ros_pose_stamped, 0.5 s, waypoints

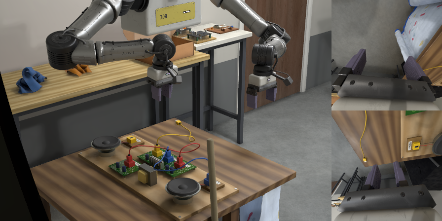R 349 -302 170, -9 0 -100, -2 -100 0, 34. L 518 28 106, 0 0 -100, 0 -100 0, 94. Base. Camera 1651 -1389 807, -71 60 -38, 65 76 -2
right_pose: {position: {x: 0.3486, y: -0.3024, z: 0.1701}, orientation: {x: -0.999, y: 0.009, z: 0.047, w: 0.001}}
right_gripper: {position: 0.0339}
left_pose: {position: {x: 0.5176, y: 0.0277, z: 0.1060}, orientation: {x: -1.000, y: 0.000, z: 0.000, w: 0.000}}
left_gripper: {position: 0.0940}
base: {forward: 0.0000, left: 0.0000, turn_left: 0.000}

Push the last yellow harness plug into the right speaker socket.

right_pose: {position: {x: 0.3074, y: -0.2196, z: 0.1533}, orientation: {x: -0.970, y: 0.008, z: 0.242, w: 0.003}}
left_pose: {position: {x: 0.5175, y: 0.0280, z: 0.1059}, orientation: {x: -1.000, y: 0.000, z: 0.000, w: 0.000}}
base: {forward: 0.0000, left: 0.0001, turn_left: 0.000}
